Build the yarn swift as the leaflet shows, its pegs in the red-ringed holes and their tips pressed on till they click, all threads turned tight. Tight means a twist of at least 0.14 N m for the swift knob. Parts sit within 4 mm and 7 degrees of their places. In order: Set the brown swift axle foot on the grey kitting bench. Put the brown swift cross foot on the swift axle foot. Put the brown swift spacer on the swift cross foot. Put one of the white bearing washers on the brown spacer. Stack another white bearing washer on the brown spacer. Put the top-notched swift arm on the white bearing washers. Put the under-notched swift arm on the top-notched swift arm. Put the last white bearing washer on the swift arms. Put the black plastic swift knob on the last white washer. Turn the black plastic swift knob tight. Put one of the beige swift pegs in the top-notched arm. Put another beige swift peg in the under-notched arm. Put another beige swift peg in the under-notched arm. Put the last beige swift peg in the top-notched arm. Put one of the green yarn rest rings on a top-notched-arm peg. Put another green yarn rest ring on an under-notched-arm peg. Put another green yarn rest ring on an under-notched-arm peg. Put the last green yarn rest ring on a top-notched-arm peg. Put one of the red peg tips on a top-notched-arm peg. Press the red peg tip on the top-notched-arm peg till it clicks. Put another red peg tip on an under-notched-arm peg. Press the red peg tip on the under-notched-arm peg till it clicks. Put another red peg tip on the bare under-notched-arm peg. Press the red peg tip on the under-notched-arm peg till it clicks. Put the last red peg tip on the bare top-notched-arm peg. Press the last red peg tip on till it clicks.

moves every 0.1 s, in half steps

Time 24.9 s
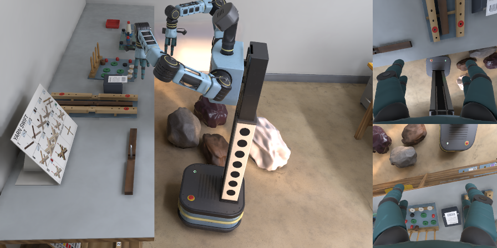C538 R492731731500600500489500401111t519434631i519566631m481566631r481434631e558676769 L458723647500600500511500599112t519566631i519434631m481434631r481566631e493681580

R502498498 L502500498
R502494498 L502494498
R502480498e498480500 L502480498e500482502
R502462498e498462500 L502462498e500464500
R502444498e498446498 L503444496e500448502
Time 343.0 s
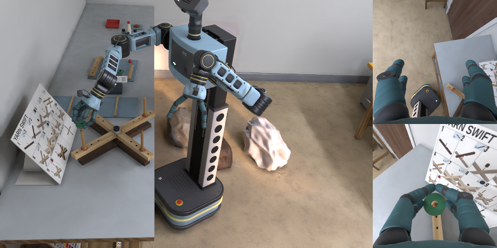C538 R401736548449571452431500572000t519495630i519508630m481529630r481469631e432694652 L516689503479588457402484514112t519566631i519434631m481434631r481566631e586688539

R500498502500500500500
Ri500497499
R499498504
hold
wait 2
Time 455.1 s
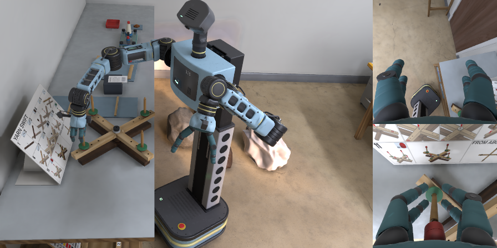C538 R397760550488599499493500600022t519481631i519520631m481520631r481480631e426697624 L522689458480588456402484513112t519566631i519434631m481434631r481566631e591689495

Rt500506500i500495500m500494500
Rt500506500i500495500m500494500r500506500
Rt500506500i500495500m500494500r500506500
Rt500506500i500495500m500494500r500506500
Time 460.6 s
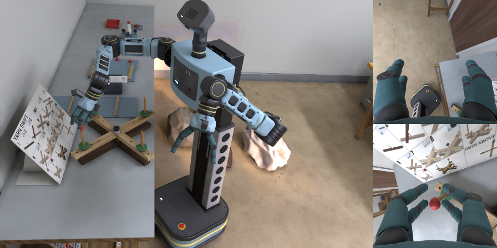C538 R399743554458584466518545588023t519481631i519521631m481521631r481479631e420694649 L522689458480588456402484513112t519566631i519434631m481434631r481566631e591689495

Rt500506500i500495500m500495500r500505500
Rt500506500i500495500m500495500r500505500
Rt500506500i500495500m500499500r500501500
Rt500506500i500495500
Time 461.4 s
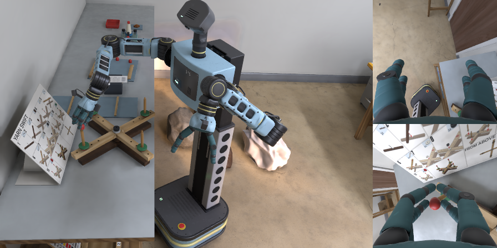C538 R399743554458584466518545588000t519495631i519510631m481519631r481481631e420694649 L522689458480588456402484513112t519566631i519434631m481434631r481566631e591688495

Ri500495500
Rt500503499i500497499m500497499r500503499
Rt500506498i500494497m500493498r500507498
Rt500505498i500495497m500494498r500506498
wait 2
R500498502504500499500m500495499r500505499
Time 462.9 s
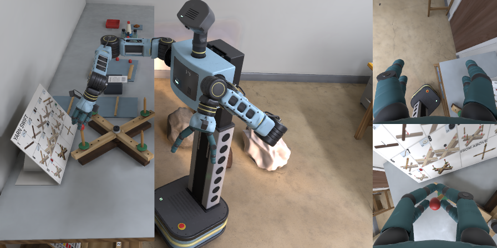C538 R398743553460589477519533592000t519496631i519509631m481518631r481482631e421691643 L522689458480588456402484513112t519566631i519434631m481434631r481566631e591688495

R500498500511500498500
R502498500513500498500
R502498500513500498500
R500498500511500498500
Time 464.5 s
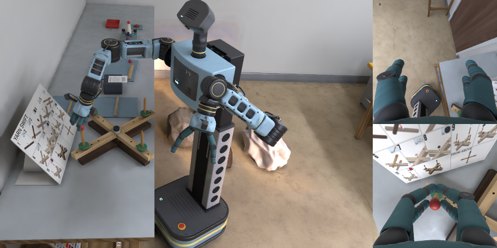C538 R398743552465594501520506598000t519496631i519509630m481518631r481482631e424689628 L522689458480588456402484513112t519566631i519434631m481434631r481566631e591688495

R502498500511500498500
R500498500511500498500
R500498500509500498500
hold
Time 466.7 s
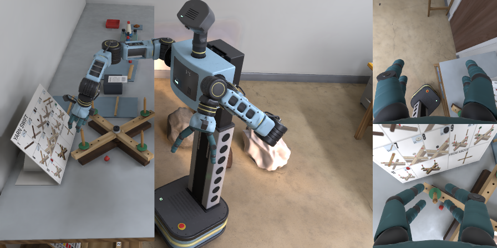C538 R398743551467594507520500598038t519473631i519527631m481527631r481473631e426688624 L522689458480588456402484513112t519566631i519434631m481434631r481566631e591688495

hold
hold
hold
hold
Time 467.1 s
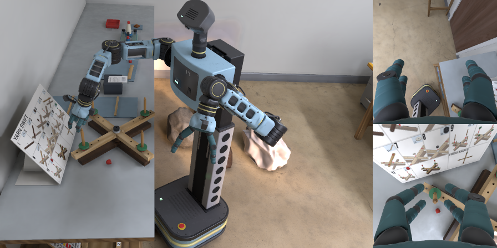C538 R398743551467594507520500598038t519473631i519527631m481527631r481473631e426688624 L522689458480588456402484513112t519566631i519434631m481434631r481566631e591688495

hold
hold
hold
hold
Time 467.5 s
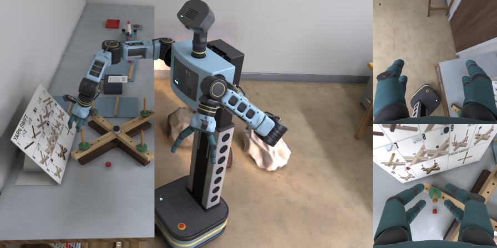C538 R398743551467594507520500598038t519473631i519527631m481527631r481473631e426688624 L522689458480588456402484513112t519566631i519434631m481434631r481566631e591688495

hold
hold
hold
hold
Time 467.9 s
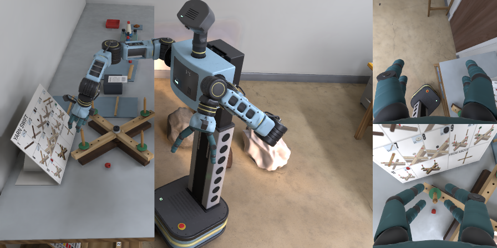C538 R398743551467594507520500598038t519473631i519527631m481527631r481473631e426688624 L522689458480588456402484513112t519566631i519434631m481434631r481566631e591688495

hold
R501472504
R505448505
R524440505499504494500
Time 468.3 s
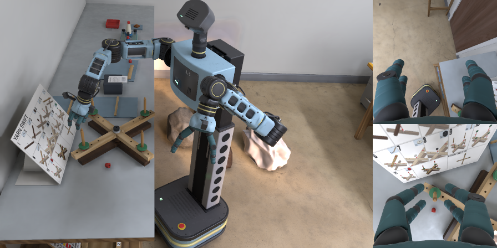C538 R398738551467594507520500598037t519473631i519527631m481527631r481473631e426687624 L522689458480588456402484513112t519566631i519434631m481434631r481566631e591688495

R546456507496508487500
R570500508494514480500
R584542508493516476500
R592574510493518472500
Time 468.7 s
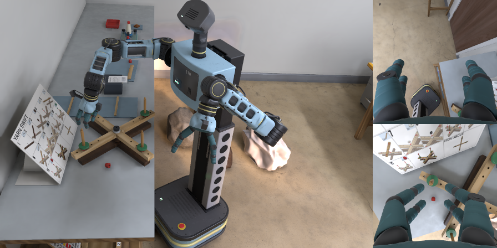C538 R410739552477597505528501596037t519473631i519527631m481527631r481473631e425686625 L522689458479588456402484513112t519566631i519434631m481434631r481566631e591688495

R592588510493518472500
R584598510493516474500
R570602508494512478500
R546594507497508485500
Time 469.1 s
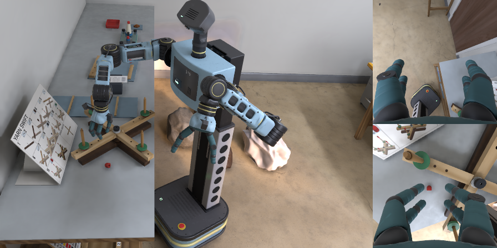C538 R423755553491600503536500593037t519473631i519527631m481527631r481473631e424695628 L522689458480588457402484513112t519566631i519434631m481434631r481566631e591688495

R526576505498506491500
R511548504
hold
hold
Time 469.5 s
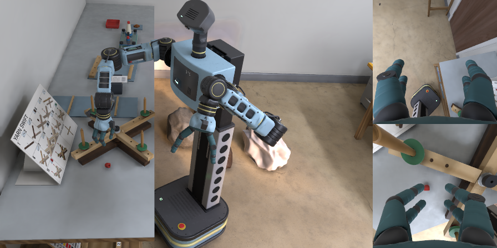C538 R425763553493600503538500593037t519473631i519527631m481527631r481473631e425700628 L522689458480588456402484513112t519566631i519434631m481434631r481566631e591688495

hold
hold
B501501500
B505507500
B512516499
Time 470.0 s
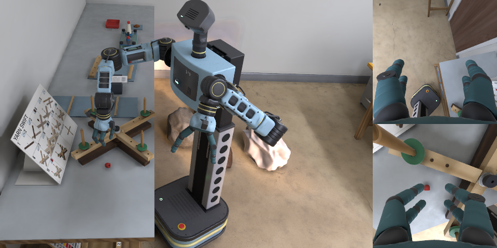C538 R425763552494600502538500593037t519473631i519527631m481527631r481473631e425700626 L522688458480588456402484513112t519566631i519434631m481434631r481566631e591688493

B515521498
R502502492 B512517499
hold
hold
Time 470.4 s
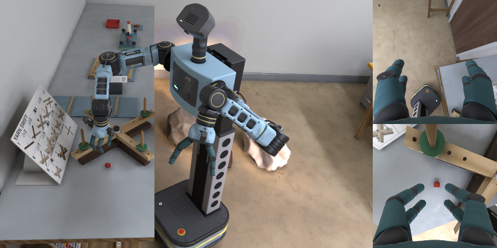C538 R425764541494600504538499593037t519473631i519527631m481527631r481473631e425700618 L521691446480588457402484513112t519566631i519434631m481434631r481566631e591688485

hold
hold
hold
hold
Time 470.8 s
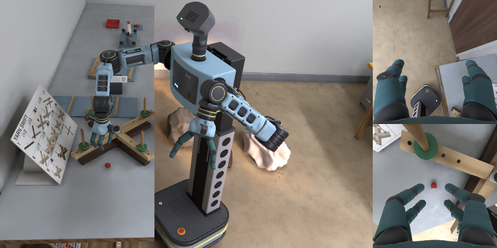C538 R425763546494600502538500592037t519473631i519527631m481527631r481473631e425700619 L521688451479587456402484514112t519566631i519434631m481434631r481566631e591688485

hold
hold
hold
hold
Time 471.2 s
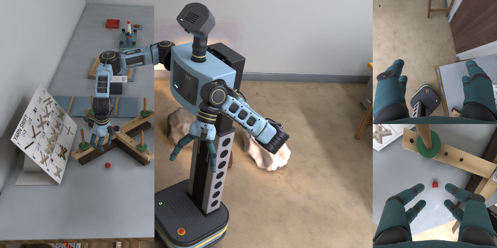C538 R425763544493600503538500593037t519473631i519527631m481527631r481473631e425700619 L521689449479588457402484513112t519566631i519434631m481434631r481566631e591688485

hold
hold
hold
R502522502
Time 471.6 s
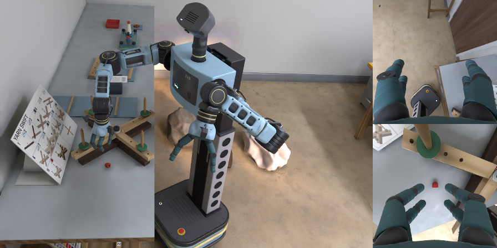C538 R425763544494600503538500593037t519473631i519527631m481527631r481473631e425700619 L521689449479588457402484513112t519566631i519434631m481434631r481566631e591688485

R499548504
R500578502
R500594502
R502588500
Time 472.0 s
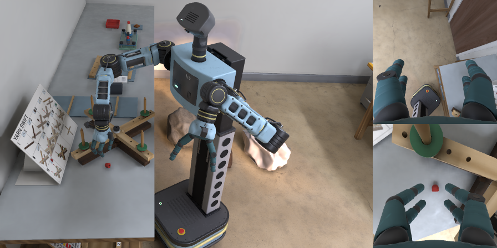C538 R425774544494600503538499592037t519473631i519527631m481527631r481473631e426705618 L521689449479588456402484513112t519566631i519434631m481434631r481566631e591688485

R502570500
R502542502
R501520504
hold
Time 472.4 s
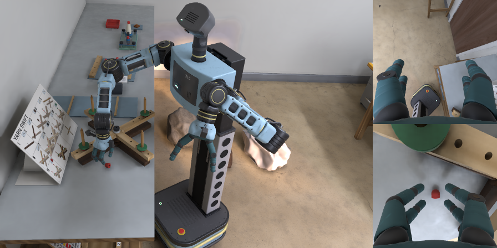C538 R425783544494600503538500593037t519473631i519527631m481527631r481473631e427709617 L521689449479588457402484513112t519566631i519434631m481434631r481566631e591688485

hold
hold
R502516502500498500500
R501534504500496500500
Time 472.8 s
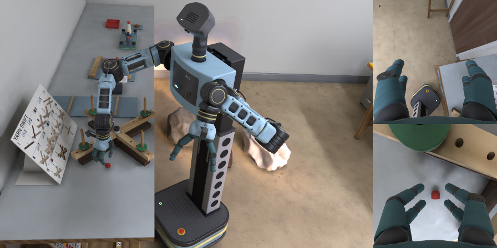C538 R425784544494600503538500593037t519473631i519527631m481527631r481473631e427710617 L521689449479588457402484513112t519566631i519434631m481434631r481566631e591688485

R501546504
R501548504498496500500
R499538504
R501528504t500506500i500495500m500495500r500505500
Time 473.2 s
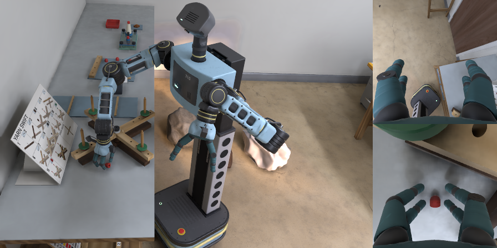C538 R425792544494600503536500593037t519473631i519527631m481527631r481473631e429713616 L521689449479588457402484513112t519566631i519434631m481434631r481566631e591688485

R502516502
R502510502t500506500i500495500
Rt500506500i500495500m500495500r500505500
Rt500506500i500495500m500496500r500505500
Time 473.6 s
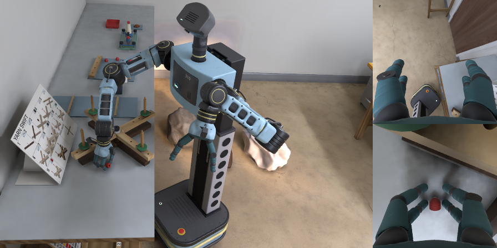C538 R425794544494600502536500593023t519481631i519521631m481521631r481479631e429714616 L521689449479588457402484513112t519566631i519434631m481434631r481566631e591688485

Rt500506500i500495500m500496500
Rt500506500i500495500m500496500r500505500
Rt500506500i500495500m500495500r500505500
Rt500506500i500495500m500500501r500501500
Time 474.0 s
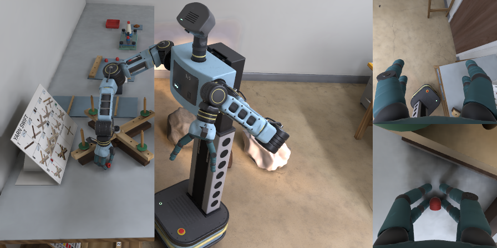C538 R425794544494600502536500593011t519488631i519515631m481519631r481482631e429714616 L521689449479588457402484513112t519566631i519434631m481434631r481566631e591688485

Rt500506500i500495500m500501500r500499500
Rt500506500i500495500m500500499
Rt500505500i500495500
Ri500495500
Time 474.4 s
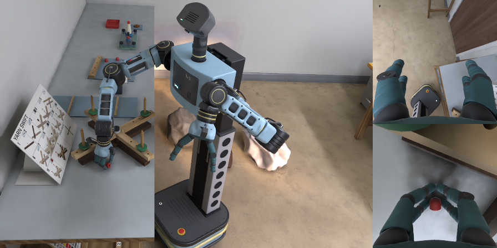C538 R425794544494600502536500593000t519495632i519509631m481520631r481481631e429714616 L521689449479588457402484513112t519566631i519434631m481434631r481566631e591688485

Ri500495500
Rt500502499i500498499r500501500
Rt500505497i500494497m500494498r500506498
Rt500505498i500495498m500495499
hold
Ri500495498r500505499
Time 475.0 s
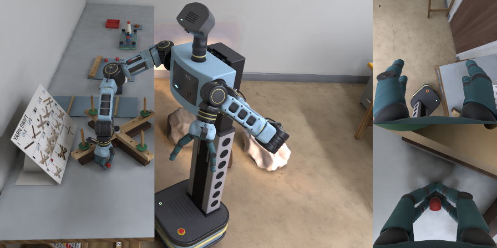C538 R425794544494600502536500593000t519496631i519509631m481519630r481482631e429714616 L521689449479588457402484513112t519566631i519434631m481434631r481566631e591688485

hold
R500492502
R500480502
R502460498500502500500
R509442496500504500500t500503498i500496498
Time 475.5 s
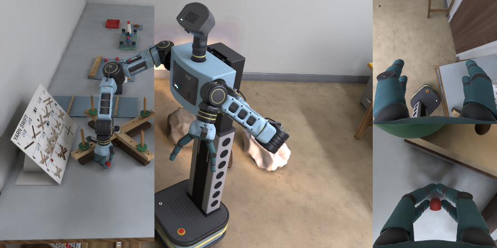C538 R425791544494600502536500593000t519496631i519509631m481519631r481483631e429713616 L521689449479588457402484513112t519566631i519434631m481434631r481566631e591688485

R527438477500512500500
R552446453500524500500
R575464429500534500500
R592484414500542500500t500502499
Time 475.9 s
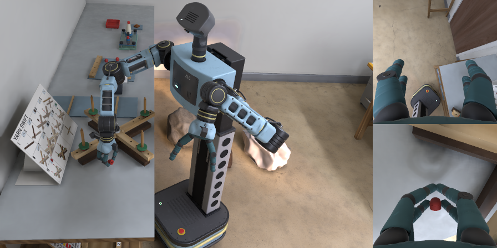C538 R432782537494600503546500589000t519496631i519509631m481519631r481483631e430710610 L521689449479588456402484513112t519566631i519434631m481434631r481566631e591688485

R600496408500544500500
R600504408500546500500
R582514425500538500500
R559530449498526500500
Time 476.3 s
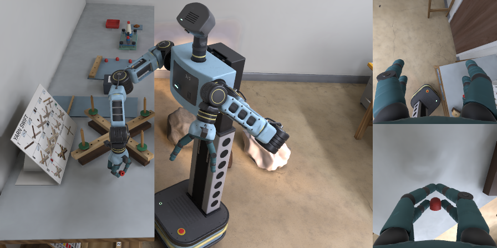C538 R448783522495600505567499575000t519496631i519509631m481519631r481483631e443712594 L521689449479588457402484513112t519566631i519434631m481434631r481566631e591688485

R534530474498514502500
R514520491
R504508499
hold
